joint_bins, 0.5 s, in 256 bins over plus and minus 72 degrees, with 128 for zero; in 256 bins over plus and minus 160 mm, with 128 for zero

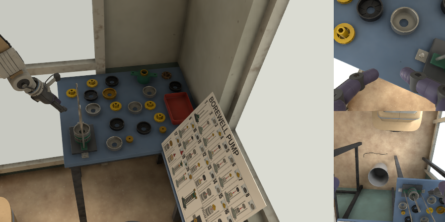R joints 168 -19 -145 63 -60 98 69, 340 -67 443, 0 0 -100, 0 100 0, 126, tips 0 -74 146, 0 74 147. L joints 104 9 -118 79 -68 -15 -86, 556 205 77, 46 20 -86, 40 -92 0, 27, tips 0 22 146, 0 -22 146. Torso joints 419. Base. Camera 584 -719 1080, 27 61 -75, 95 -28 11

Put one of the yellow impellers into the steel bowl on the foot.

128 128 128 128 128 128 128 255 128 128 128 128 128 128 120 130 122 94 127 136 128 53 128 128 129 128 127 129 128 128 128 128
